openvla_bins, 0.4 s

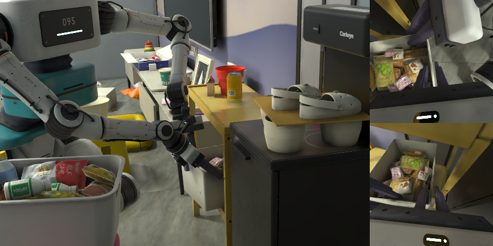R 104 164 1574, 68 55 49, 38 30 -87, 22. L 21 148 1647, 19 98 5, -92 19 -33, 22. Camera 1071, -5 -95 -30

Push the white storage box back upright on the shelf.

128 125 127 128 128 128 43 129 125 127 129 126 127 43
